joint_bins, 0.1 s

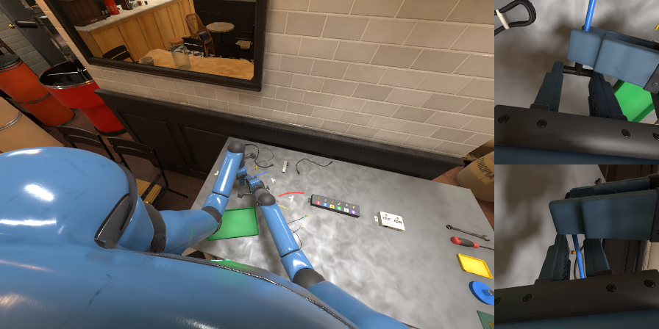R joints -41 12 73 11 -25 77, 538 205 86, 61 63 -48, 33 35 88, 22. L joints 6 17 89 6 -112 132, 510 237 92, -10 -10 -99, -68 -71 14, 35. Torso joints 817. Base. Camera 98 28 855, 55 23 -80, 38 -92 0

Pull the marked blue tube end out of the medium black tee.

128 128 127 130 130 127 59 128 128 128 128 128 128 0 128 128 128 128
